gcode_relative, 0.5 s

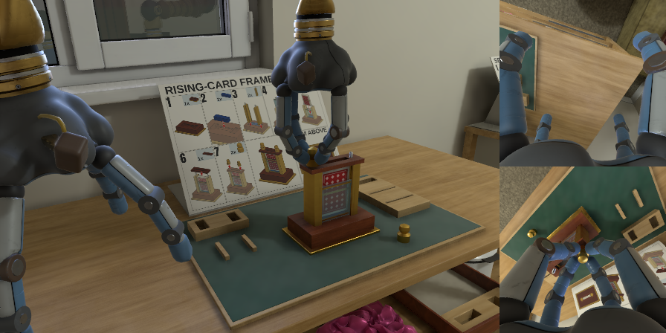R 615 -238 926, 0 -1 -100, 100 -1 0, 19, tips 0 -19 178, 20 0 178, 0 20 178, -19 -1 178. L 547 143 906, 1 -10 -100, -83 56 -7, 195, tips 0 110 179, 110 0 179, 0 -110 179, -110 0 179. Base. Camera 154 155 1127, 81 -47 -35, -52 -85 -5

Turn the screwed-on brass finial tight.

T1 G91 G1 X0.5 Y-0.1 Z-0.8 A0.0 B-0.1 C56.4 S19.6
T1 M100 (index) 1.2 0.0 0.0
T1 M100 (ring) -0.9 1.0 0.0
T2 G91 G1 X0.0 Y-0.4 Z0.0
